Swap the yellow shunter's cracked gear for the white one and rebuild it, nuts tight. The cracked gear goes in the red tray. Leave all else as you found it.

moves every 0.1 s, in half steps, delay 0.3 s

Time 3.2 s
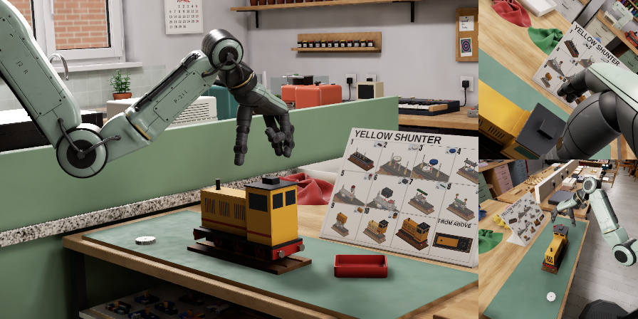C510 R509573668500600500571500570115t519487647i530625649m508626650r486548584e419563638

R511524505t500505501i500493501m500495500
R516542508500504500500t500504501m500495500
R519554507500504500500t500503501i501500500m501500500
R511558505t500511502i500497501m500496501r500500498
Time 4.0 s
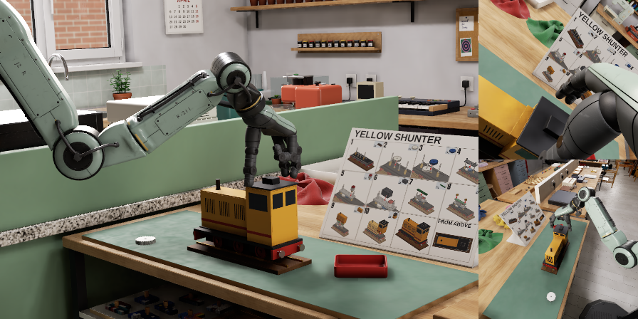C510 R513586670499600500573500568103t520497650i531617651m508620650r486549579e417564638

Rt500503500i500499500m500497500r500500501
Rt500488497i501506499m500504500
Rt500493498
Rt500496499i500499500m500498500
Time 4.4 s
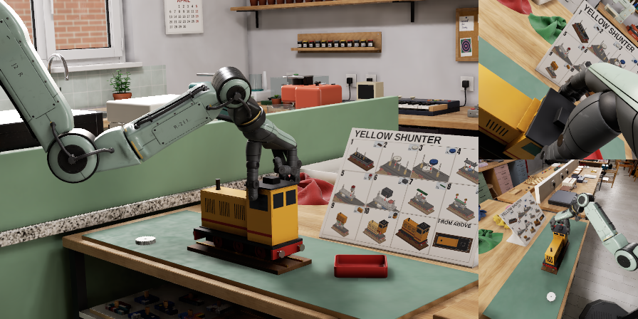C510 R513592670500600500573500568093t520502651i530614651m508615650r487548579e414565638

Rt500503500i500494500m500493500
Rt500508500i500491500m500490500
Rt500511500i500490500m500489500
Rt500511500i500490500m500489500
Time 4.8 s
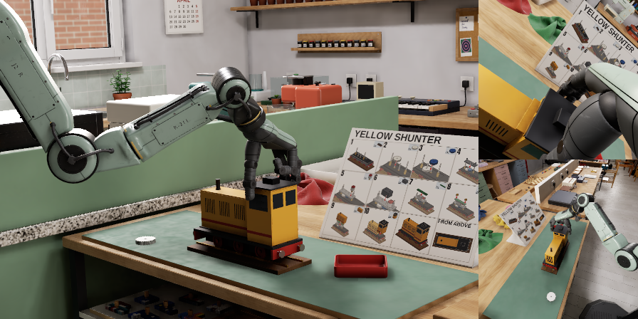C510 R513592670500600500573500568102t519495649i531616650m508616650r486549580e414565638

Rt500511500i500489500m500494500
Rt500501500i500501500m500500499
Rt500508500i499499500m500497499r500500499
Rt500515500i499496500m500493499r500500496
